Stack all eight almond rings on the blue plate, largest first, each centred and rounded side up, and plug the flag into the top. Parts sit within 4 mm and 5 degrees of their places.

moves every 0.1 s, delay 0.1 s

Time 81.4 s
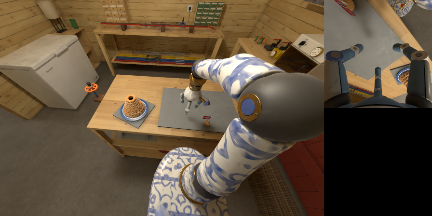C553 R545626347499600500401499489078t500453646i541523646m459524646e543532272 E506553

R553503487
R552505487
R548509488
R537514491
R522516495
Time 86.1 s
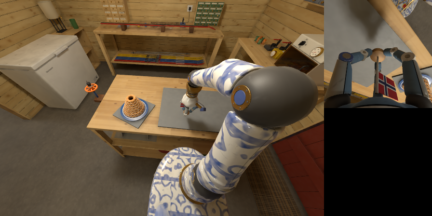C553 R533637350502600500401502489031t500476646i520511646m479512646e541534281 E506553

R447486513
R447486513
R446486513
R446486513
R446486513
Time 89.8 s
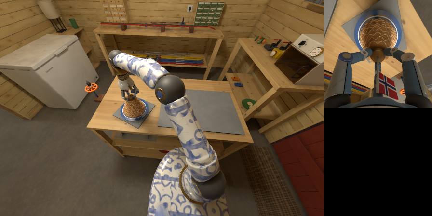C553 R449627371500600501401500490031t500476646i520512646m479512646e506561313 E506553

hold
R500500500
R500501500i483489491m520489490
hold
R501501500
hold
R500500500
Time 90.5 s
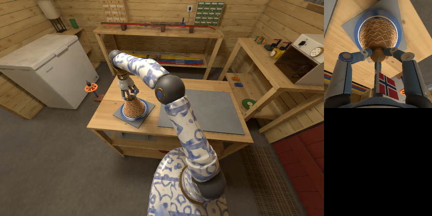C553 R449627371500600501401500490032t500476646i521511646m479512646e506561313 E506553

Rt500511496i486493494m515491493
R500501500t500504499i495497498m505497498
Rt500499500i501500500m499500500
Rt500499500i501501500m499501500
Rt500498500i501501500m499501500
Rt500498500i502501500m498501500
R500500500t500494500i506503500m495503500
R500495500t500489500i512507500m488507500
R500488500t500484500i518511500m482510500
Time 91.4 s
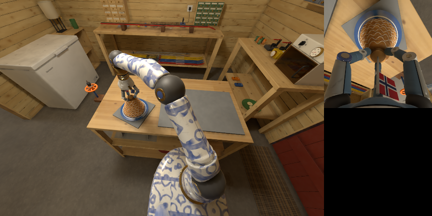C553 R449627371500600501401500490043t500470646i525514646m474515646e506561313 E506553

R500476500t500489500i512508500m488507500
R500467500t500494500i505504500m495503500
R503459497
R507454492
R514457482
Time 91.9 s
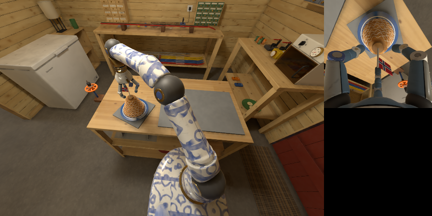C553 R450609369500600501401500490072t500457646i538522646m462522646e506559311 E506553

R521464473
R528476466
R531486462
R532493461
R531495462
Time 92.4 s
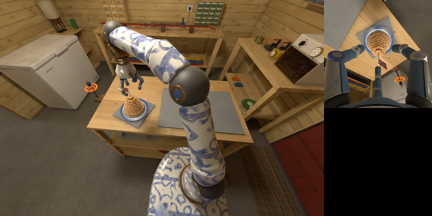C553 R464597351500600502401500490071t500457646i538522646m462522646e521541293 E506553

R525497469
R518499478
R509500489
hold
R500500500
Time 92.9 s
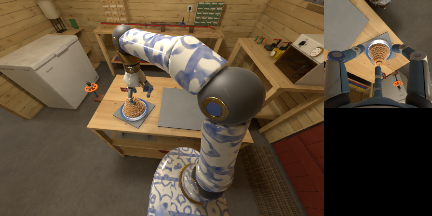C553 R472597342500600501401500490071t500457646i538522646m462522646e528535282 E506553

R500500500
hold
hold
hold
hold
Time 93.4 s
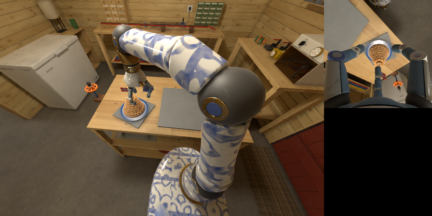C553 R473597341500600501401500490071t500457646i538522646m462522646e528535282 E506553

hold
hold
hold
hold
hold
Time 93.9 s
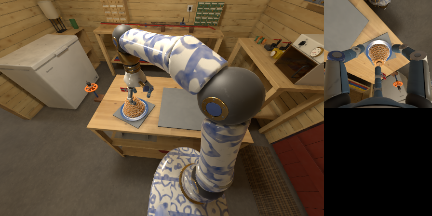C553 R472597341500600501401500490071t500457646i538522646m462522646e528535282 E506553

done
